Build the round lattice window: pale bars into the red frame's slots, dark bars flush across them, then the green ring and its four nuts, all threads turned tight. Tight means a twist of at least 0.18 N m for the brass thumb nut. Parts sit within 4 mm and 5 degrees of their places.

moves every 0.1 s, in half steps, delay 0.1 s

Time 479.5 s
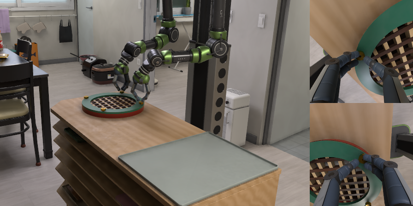C519 R453659774499600499585501552010t500486645i512512646m488513646e523589849 L483659728499600500400499507010t500514645i512487647m488486647e584590748

R503518503500536497500 L504518502499534498500
R503518503500572497500 L504516502499568498500
R500518503499606498500i500502501 L503516503500602500500
R498516501500630500500i500504502m500503502 L501516502502626499500
R497514503501646502500i500506503m500504503 L500514503503640500500i500498502
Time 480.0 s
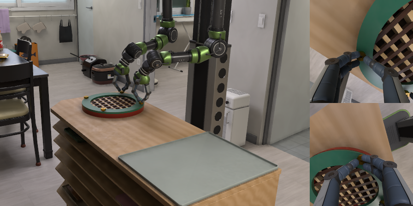C519 R454660774501600499600499508007t500485646i512509644m488510644e519589846 L484660728501600498413501549007t500514645i512489645m488490645e579590747

R497514503503654500500i500507504m500505504 L500514503503648500500t500501500m500496502
R498514504503658500500i500508504m500506504 L500514503504652499500i500497503m500495503
R500514503503658500500t500501500i500509505m500507504 L500514503504652499500m500495503
R500510503503636500500i500510505m500508504 L501510504504632499500m500495503
R500502503504590499500i500511505m500509505 L501502504504588499500m500494503
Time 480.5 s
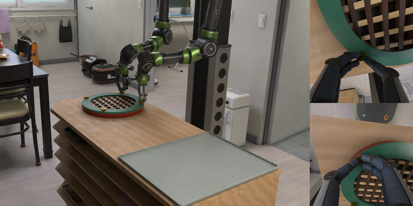C519 R454660775500600498551498414007t500486646i512509645m488510645e510590833 L485659728499600498502502600009t500515645i512488646m488488646e565589742

R500496503504526499500i500512505 L500496503504526499500i500496503
R498494501503452500500i500512505m500509505 L498494504504454499500m500495503
R499496498501396502500i500512504m500509504 L498494501503400500500
R500498497501362502500m500509503 L500496500503368500500
R503498500500350503500m500500499 L503498500501354502500
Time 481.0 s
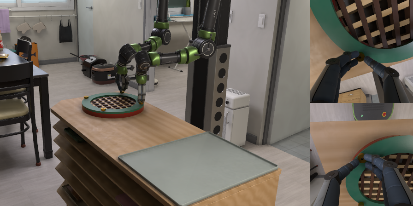C519 R453659774501600499576498435015t500486646i512518649m488518650e512590836 L484659728500600499470501595013t500515645i512485648m488484649e569590743

R503498500500344503500i500500499m500495497 L502496499501350502500i500501499m500502499
R500496500498348504500i500493497 L500496500500354503500i500502498m500503498
R499498498498356504500i500492497 L498498501501362504500m500503498
R497498497498370504500 L498500501501376504500
R497504497497408505500 L497506500501410504500
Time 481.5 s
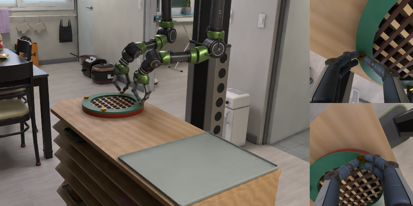C519 R454659774502600501592498538011t500486646i512514647m488514647e521589847 L484659727501600500402501521011t500515645i512487647m488486647e582590748

R499512498497452505500 L498512501500452503500
R498516501497512503500 L501516502498510501500
R500518503500562500500 L503516503500560500500
R500518503500600500500 L501516504500598500500
R497516503500628500500i500500502 L498514504502624499500
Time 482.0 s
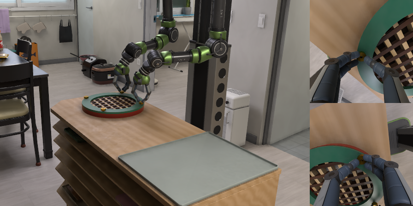C519 R454660774501600500598499518010t500486646i512511645m488514647e521589847 L484660728501600498408501540010t500515645i512488645m488486647e581590748

R496516501500644500500 L498514504503640500500t500499500i500498503
R497514503500654500500i500502503 L498512504503648500500
R497514503501658502500i500503504 L501512504506652501500
R498514504503658500500 L501512504504654499500i500498504
R498512504504640502500i500505504 L502510506506636498500
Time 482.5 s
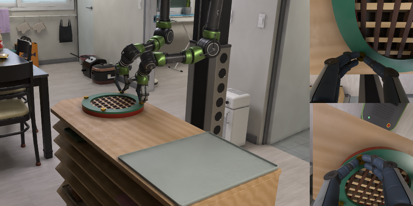C519 R455660774501600498574498432010t500485646i512510645m488514647e512590835 L485660728499600497473503596010t500514645i512488645m488486647e568590743

R497504505504596502500 L502502506506594498500t500500501i500497504
R497498505504534502500i500507504 L501496507506534498500
R497494505501460502500i500507504 L499494506504462499500
R497494503501402502500i500507504 L499494506503406500500i500496503
R498496501500366503500 L500496503503370500500t500500499
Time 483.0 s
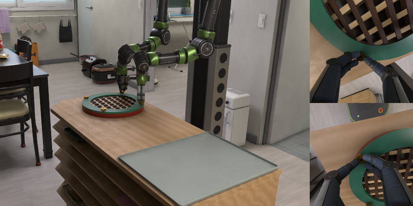C519 R454659774501600499561498421010t500486646i512513648m488514647e510590833 L484659728500600498490502599010t500514646i512488647m488486647e566590742

R501498502501352504500i500505502 L501496502503356500500
R501498502501346504500i500502500 L501498502504352502500i500498500
R500496500499348506500i500498498 L500496500503354503500i500501498
R499498498498358504500i500496498 L498498501501362504500i500502498
R499498498498370504500i500497498 L497498500500374503500i500502498
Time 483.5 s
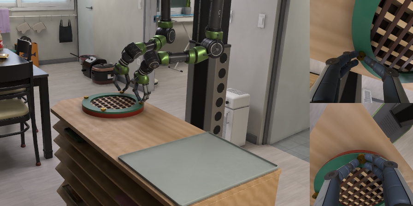C519 R454659774502600500598498521011t500486646i512514648m488514647e519589846 L484659727502600500407502538010t500514645i512486647m488486647e580590747

R499504498498404504500 L497504500501406504500
R497512500 L497512503501448504500
R498516501498504504500 L501518504500504503500
R500518503498556501500 L503516503498556501500
R500518503500598500500 L501516504500594500500m500501500
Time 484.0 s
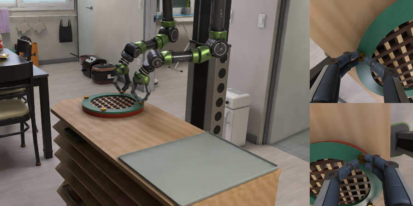C519 R454660774500600500591500541010t500486646i512512645m488514647e522589848 L484660728500600499402500518010t500514645i512488645m488486647e583590748

R497516503500626500500i500500502 L500514503502622499500i500498502
R496516501500644500500i500502503 L498514504502638499500
R497514503501654502500i500503503 L499512506504648499500i500497503
R498514504501658502500i500503504 L501512504504652499500t500500501
R498514504501658502500i500504504 L501512504504654499500i500497504
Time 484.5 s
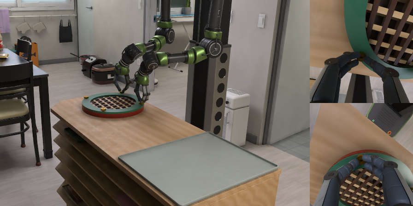C519 R454660774501600498587498452010t500485646i512510644m488514647e514590838 L484660728500600497452502588009t500514645i512488645m488487647e572590744

R499512506503644500500i500505504 L502510506506640498500
R498504507504602502500i500506505 L502502506506598498500i500496504
R498498507506542501500i500507505 L502496506506542498500i500496504
R498496504504468502500i500508505 L499494506504468499500t500501500
R497496503501408502500i500508504 L498494504503410500500i500496503
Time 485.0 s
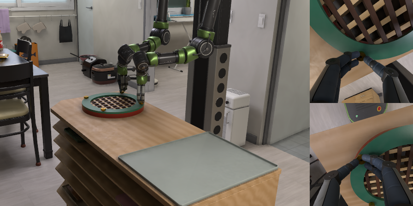C519 R454659774501600499548499412009t500486646i512511647m488514647e509590831 L484659728500600498505502600009t500514646i512488647m488487647e563589741

R498496501500368503500i500508503 L498496504503372500500
R500498503500352503500i500508502 L501496502503358500500i500495502
R503500503501346504500 L501496502503352503500i500495501
R500498500499348506500i500499499 L500496500501354504500i500500499
R500498500499356506500i500495498 L498498501501360504500i500502498
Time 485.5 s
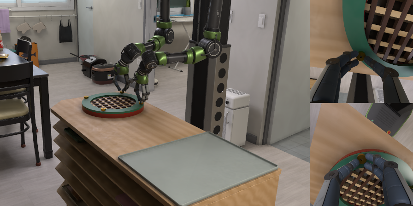C519 R454659774502600500600498500012t500486646i512518649m488514647e517590844 L484659727502600499417502556012t500515646i512484649m488487647e577590746

R499498498498366504500i500495497 L498498501501370504500i500503498
R497502500497400505500 L497504500501402504500
R496510498497440505500 L496512501
R498516501498500504500 L500516503500500503500
R500518503501552502500i500499500 L503516503500552500500
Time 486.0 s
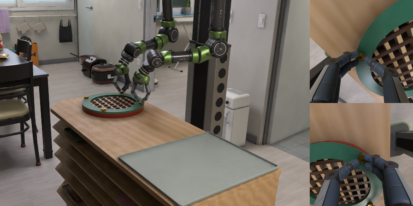C519 R454660774500600500589500546010t500486646i512514645m488514647e523589849 L484659727500600499401500512010t500515646i512487647m488488646e583590748

R500518503502594499500 L501516504500590500500
R497516503500622500500i500500502 L500514503502620499500
R497514503500642500500i500502503 L500514503502638499500t500499500m500496503
R497514503501652502500 L500514503503648500500
R498514504501658502500i500503504 L501512504503652500500m500495504
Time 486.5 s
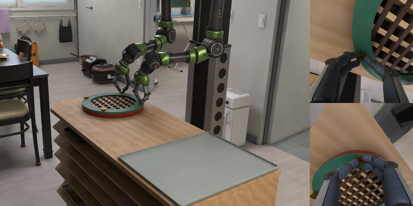C519 R454660774501600499596498474010t500485646i512511644m488514647e516590842 L484660728501600498434502575009t500514646i512487647m488490645e575590745

R498514504501660502500i500504504 L501512504503652500500m500494504
R499512506504648502500 L501510504504642499500
R499506506506606501500i500506505 L501504504504604499500m500493504
R499498506506550501500i500507505 L501496504504548499500
R498496504503474500500 L498492504506476501500
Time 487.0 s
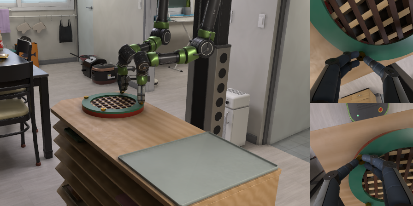C519 R454660774501600499544499410009t500485646i512510646m488514647e509590830 L485660728500600498509502600009t500514646i512486647m488489646e562589741

R498496504501412502500i500508504 L498492504504416502500m500492504
R500496503500370503500i500509504 L500494503503376503500
R500498503501352504500i500508503 L501496502501358502500
R501500502501346504500i500507502 L501496502501352502500m500501499
R500498500499348506500i500500499 L498496501503352503500m500504498
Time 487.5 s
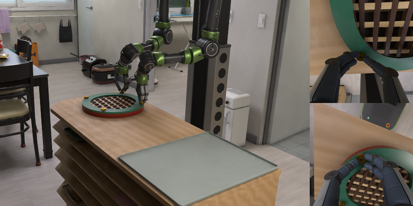C519 R454659774502600500597498477013t500486646i512518650m488514647e515590841 L484659728502600499431502573012t500514646i512487647m488483649e574590745

R500496500498356504500i500496497 L498496501501360504500m500505498
R499498498498366504500i500495497 L497498500501370504500
R497496500497396505500 L497498500499398506500m500502499
R496496498497436505500
R497498500498470504500 L500498503500472503500
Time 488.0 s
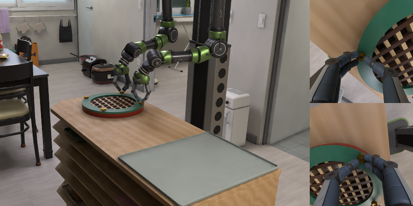C519 R454659774501600500587500549010t500486646i512514647m488514647e523589849 L484659727500600500400500508010t500514646i512487647m488487647e584590748

hold
hold
L501500502
hold
R503502503 L501502502
R503508503 L501508502
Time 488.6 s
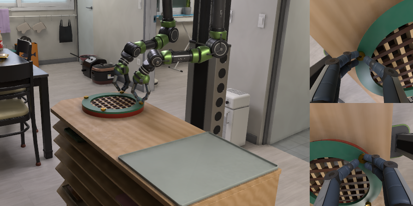C519 R454659774500600500586500552010t500486646i512514647m488514647e523589849 L484659727500600500400500506010t500514646i512487647m488487647e584590748

R503516503500508500500 L501516502500506500500
R501518502500536500500 L501516502500534500500
R501520502500568500500 L503518503500566500500
R500518503500594500500 L501516502500590500500
R497516500500606500500 L500516503502600499500
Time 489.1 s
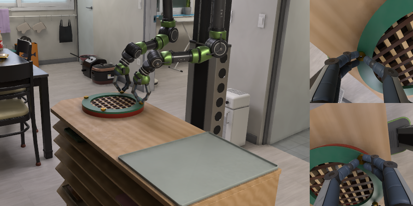C519 R454660774501600499596500526007t500486646i512510645m488511645e521589847 L484660728500600499405501532008t500514646i512487646m488490645e581590748

R496516501500612500500i500504502 L500514503503604500500m500496502
R497516503501612502500i500505503m500504503 L500514503503606500500
R497516503501612502500 L500514503503608500500t500501500
R498516504503604500500i500506503m500505503 L501514504503600500500m500495503
R498516504503576500500i500507504 L501514504504572499500i500500502
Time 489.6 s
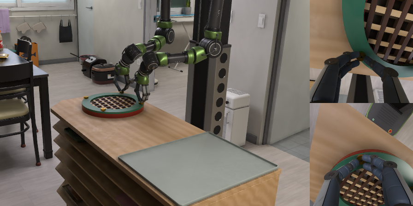C519 R454660774500600499586499448007t500486646i512510645m488511645e514590839 L484660728499600498454501589009t500514646i512487646m488489646e572590744

Rm500506504 Li500500502m500494503
Ri500508504m500506504
Rt500499500m500506504 L500516503502506499500
Ri500509504m500507504
Ri500510504 Lm500494503
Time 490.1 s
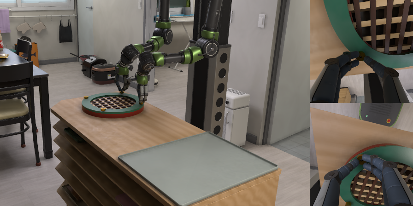C519 R454660775500600499579500438008t500486646i512510645m488511646e513590836 L484660728499600499465501594010t500515646i512486646m488488646e569590743

Rm500508504 L501516502
Rt500501500i500511505 L501510502
Rm500508504 L501502502
Ri500512505 L501498502503480500500i500501501m500493502
Rm500508504 L500496500503450500500
Ri500512504m500508504 L500496500503420500500
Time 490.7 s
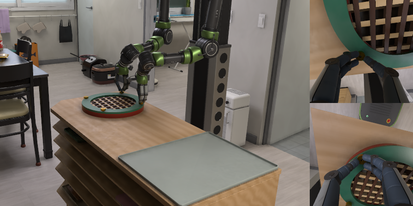C519 R454660775500600499579499438009t500486646i512511646m488512646e513590836 L484659728499600499461501592012t500515646i512486648m488485648e571590744

R501518502i500512504 L500496500502404499500i500501500m500501499
Ri500513504 L497496500500398500500m500504499
Rm500509504 L497498500500396500500i500500499m500505498
L496500498500396503500
Ri500513504 L497500497500396503500
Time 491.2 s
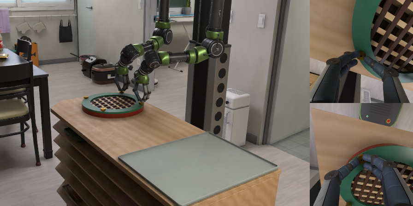C519 R454660775500600499579500438009t500486646i512512646m488512647e512590836 L484659728501600500409501542011t500515646i512488647m488486647e580590747

Ri500514504 L499506498500416503500m500501500
Rm500509503 L497512500500448503500
L498516501501500502500
Ri500514504 L500516503500552500500
L500516503500592500500
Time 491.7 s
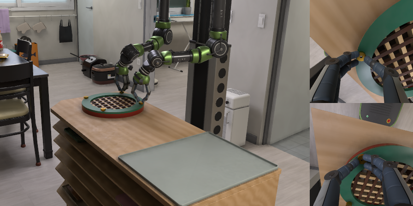C519 R454660775500600499579500438009t500486646i512512646m488513646e512590836 L484660728500600500401500512010t500515646i512487646m488487647e583590748

Ri500515504 L500516503500622500500
Rm500509504 L500514503503642500500i500499502
L498514504503656500500t500499500
Rm500510504 L501512504504660499500
L501512504504662499500i500499503
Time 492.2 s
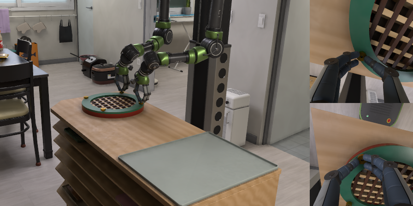C519 R454660775500600499579500438009t500486646i512512646m488513646e512590836 L485660728500600497444502583010t500514646i512487645m488487647e572590744

Ri500515505 L501512504506654498500
L498512504506614498500
Ri500516505 L497512505506568498500
L497512505506530498500i500500504
hold
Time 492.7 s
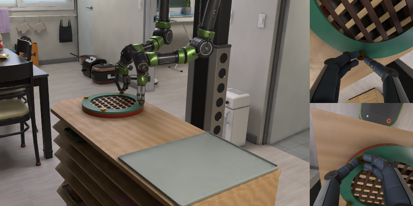C519 R454660775500600499579500438009t500486646i512512646m488513646e512590836 L485660728499600498520503598010t500514646i512487645m488487647e561589741

hold
Rm500511504 Li500499503
R501514502i500517505
R501506502
R503500500500482500500
R502498499500450500500 L498516507
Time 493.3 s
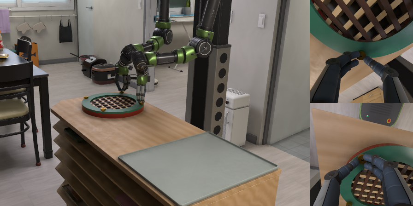C519 R454659775500600499579500439013t500486646i512515647m488517649e513590837 L485659727500600498522502598009t500514646i512488647m488487647e561589740

R502498499500420500500m500502501
R499496498500400500500i500494498m500493497
R497496500500394500500i500487496m500491497 Li500496503
R497498500498392501500i500486496m500493497
R499500498498390501500
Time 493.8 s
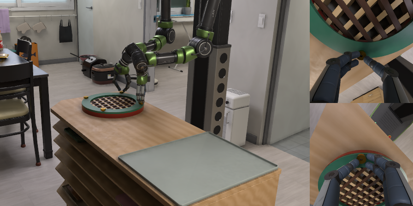C519 R454659774501600500600499498012t500486646i512517648m488514647e518590845 L485660727499600498522502598009t500514646i512488647m488487647e561589740

R499500498498390501500 Li500496502
R496504498498408504500
R496512498498442504500
R496516501500492503500
R498518504500546500500
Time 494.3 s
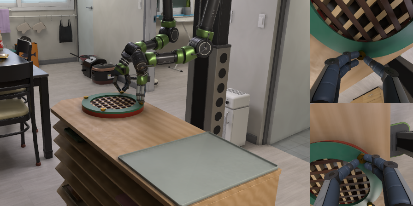C519 R454660774500600500587500549010t500486646i512514646m488513647e523589848 L485660728499600498522502597010t500514646i512487646m488487647e561589740

R498518504499588498500 Li500497503
R497518503499620498500
R495516504500642500500
R497516505501654502500 Li500498503
R498516507501660502500i500503503
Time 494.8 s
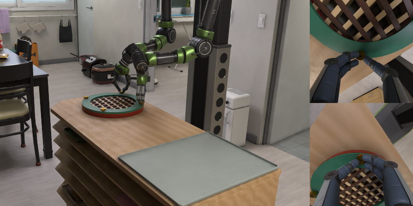C519 R454660774501600498597499476007t500487645i512509644m488513647e516590842 L485660728499600498522502597010t500514646i512486646m488487647e561589740

R501514507503662500500t500499501i500505504
R503514510504658499500t500498501i500507504 Li500497504
R503514510504618499500i500510505
R506514511504570499500t500497502i500512505
R505514509503532497500i500514505
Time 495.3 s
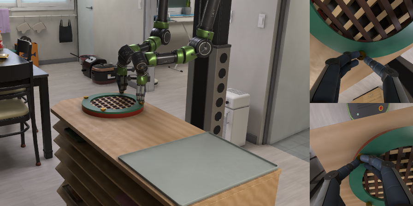C519 R453660774499600499541499409005t500488644i512506644m488513647e508590830 L485660727500600498522502598009t500514646i512488646m488487647e561589740

Rt500496502i500516506
Rt500495502i500517506 Li500496504
Ri500518506
R507510505t500486502i500527505m500507500 L498510507t500507500i500488503m500493500
R507500505t500480502i500533505m500511500 L498502507t500511500i500481503m500489500
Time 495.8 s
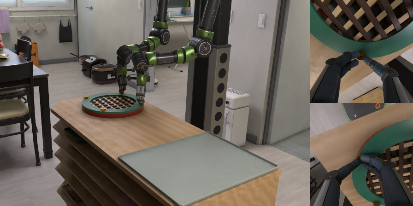C519 R454660775500600499537499407008t500486645i512508644m488514647e508590829 L485660727500600498522502598011t500515646i512487647m488486647e561589741

R504494502500480500500t500480501i500537504m500510500 L497496505504482499500i500479503
R500494497501436502500t500494500i500535504 L493496501503438500500i500479502
R498496494500392503500t500503499i500506500 L495498497503394500500i500488500
R502500496501364502500i500488498 L500500497501364502500i500503498
R506504501500356503500i500483498 L506504501501356502500i500508498
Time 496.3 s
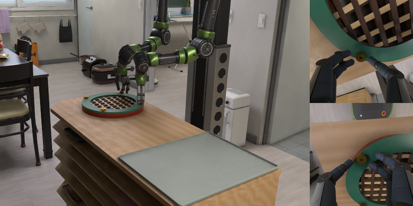C519 R454660774501600499581498441038t500473646i512533648m488524647e512590835 L484660727501600499468501595035t500525646i512470648m488476647e567590742

R504508502500360503500i500487499 L504510502500358503500i500508499
R501512502498382504500t500501500i500494499 L501512502501382504500
R498512501498424504500 L498512501501424504500
hold
R499506498 L500506500
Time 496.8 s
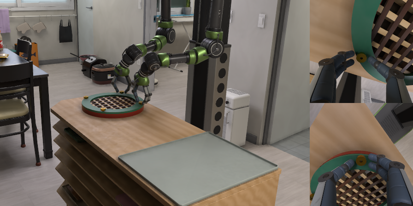C519 R454662774500600500600500498033t500475646i512524646m488524647e518590845 L484661727500600500419500558032t500525646i512476647m488476647e578590747

L501504502500496500500
hold
R503500503500500500500
hold
hold
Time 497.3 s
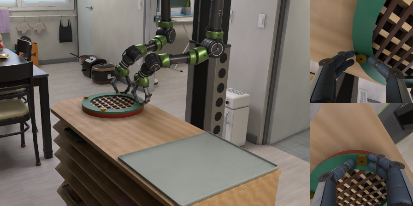C519 R454662774500600499600500500032t500475646i512524646m488524647e518590845 L484662727500600500418500557032t500525646i512476647m488476647e578590747

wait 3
L502498499
R500500500 L500498500
hold
L500500500
hold
hold
R503498500
Lt500496500i500504500m500504500
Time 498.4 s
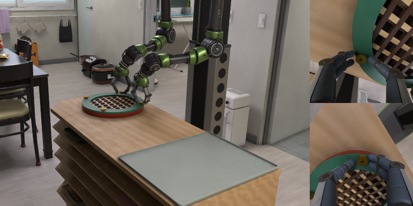C519 R454662774500600499600500500032t500475646i512524646m488524647e518590845 L484662727500600500418500557032t500525646i512476647m488476647e578590747

Lt500495500i500506500m500511500
L500500500t500495500m500507500
L500502500t500495500i500506500m500505500
Lt500494500i500506500
Lt500497499i500503499m500504499
Lt500491496i500507497m500509497
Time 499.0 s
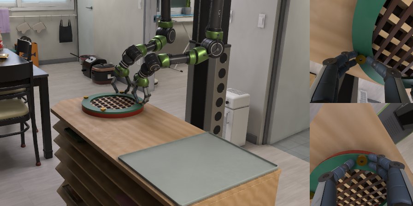C519 R454662774500600499600500500032t500475646i512524646m488524647e518590845 L483662727500600500418500557018t500519646i512483647m488483647e578590747

Lt500486493i500511495m500514495
Lt500489495i500508497m500511496
Lt500488496i500508497m500511496
L501498502498502501500t500488496i500508497m500512496
L501498502498514501500t500487495i500509497m500513496
L501498502500526500500
